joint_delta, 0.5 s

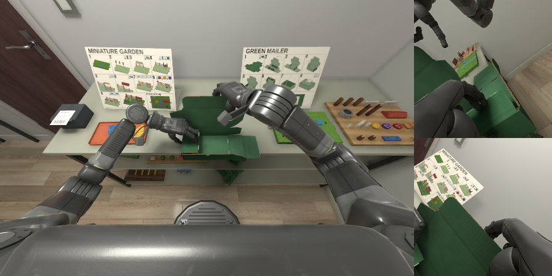R joints 49 32 -45 133 27 -85 42, 444 -54 1028, 34 16 -93, 84 40 37, 83, tips 15 -2 124, 23 96 125, 6 96 125, -10 41 66, -22 39 59. L joints 28 32 -28 103 86 -77 -54, 399 87 868, 0 -29 -96, -1 96 -29, 49, tips 15 -15 124, 24 -78 125, 6 -79 125, -10 -40 66, -22 -39 60. Torso joints 304. Base. Head 0 55. Camera 79 0 1382, 55 0 -84, 0 -100 0

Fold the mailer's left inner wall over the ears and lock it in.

R501500500499501500500499t500500500r500500500l500500500 L541494440508416470565480t500489500i500511500m500511500r500500500l500500500
